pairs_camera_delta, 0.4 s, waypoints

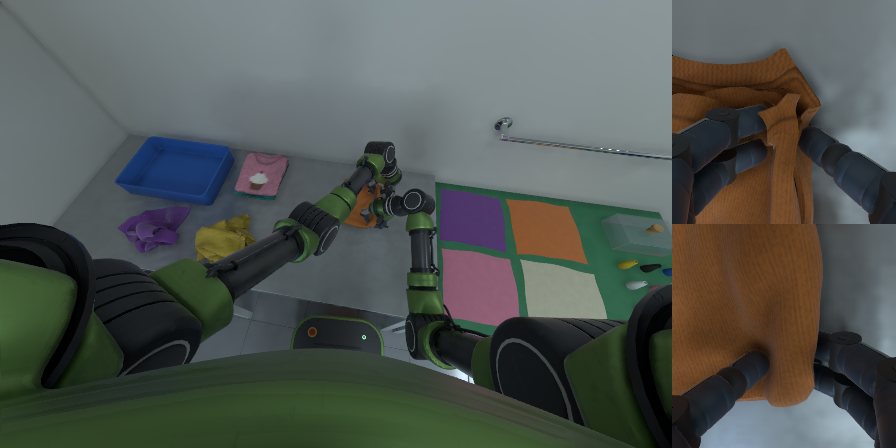R 136 -11 868, -15 32 94, 94 34 3, 18, tips 0 -17 146, 12 16 147, -12 18 147. L 169 -137 935, -15 28 95, 96 26 8, 17, tips 0 17 145, 12 -16 147, -12 -17 146. Base. Head 5 62. Camera 784, 0 -47 -88

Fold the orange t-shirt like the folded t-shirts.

R: position x=-5 y=+0 z=+2 rotation rx=-0.1 ry=+0.2 rz=+0.1 grip=-18 thumb thumb_x=+0 thumb_y=+3 thumb_z=+0 index index_x=+0 index_y=-9 index_z=+0 middle middle_x=+0 middle_y=-7 middle_z=+0 | L: position x=-5 y=+0 z=+3 rotation rx=+0.0 ry=-0.1 rz=-0.6 grip=-17 thumb thumb_x=+0 thumb_y=-8 thumb_z=+0 index index_x=+0 index_y=+8 index_z=+0 middle middle_x=+0 middle_y=+6 middle_z=+0 | base forward=-1 left=+0 turn_left=+0.0
